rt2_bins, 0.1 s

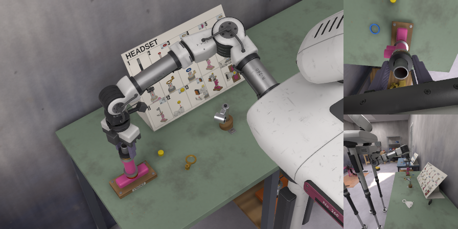R 645 321 168, 0 0 -100, -95 -32 0, 45. Base. Camera -290 649 1398, 59 -31 -75, -56 -83 -9

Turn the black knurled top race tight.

0 128 128 128 128 128 128 116 128 128 128
